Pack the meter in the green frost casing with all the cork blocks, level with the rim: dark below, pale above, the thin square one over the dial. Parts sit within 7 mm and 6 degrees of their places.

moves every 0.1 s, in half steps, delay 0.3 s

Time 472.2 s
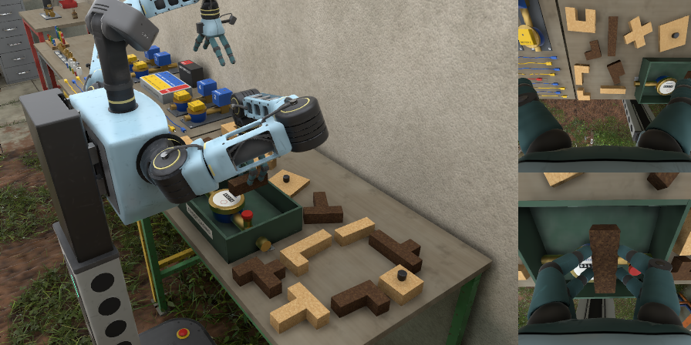C532 R488681539500600499554499416031t519477630i519524631m481524631r481477630e518609471 L461627626500600500554500416112t519593614i519406613m481406613r481594613e389592610

R475520562
R488520529
R495514509
hold
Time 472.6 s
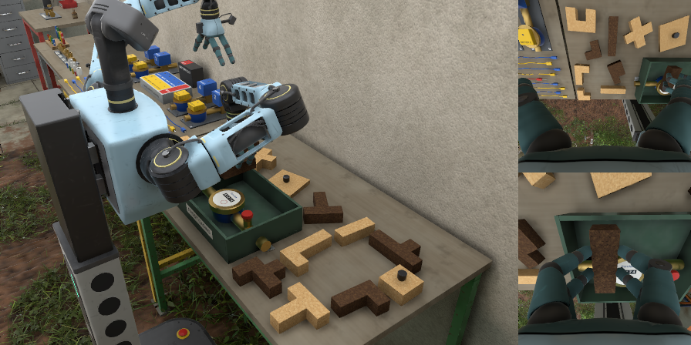C532 R481683558500600499554499416031t519477630i519524631m481524631r481477630e511612489 L461627627500600500555500416112t519593614i519406613m481406613r481594613e389592610

hold
hold
hold
hold
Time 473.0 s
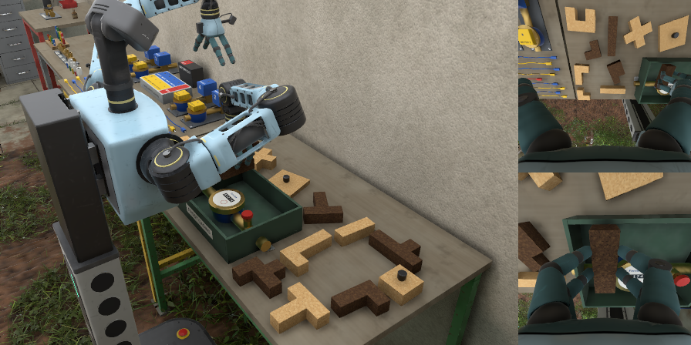C532 R480685559500600500554500416031t519477630i519524631m481524631r481477630e510614491 L461627626500600500554500416112t519593614i519406613m481406613r481594613e389592610

hold
hold
hold
R499500494
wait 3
R500498497
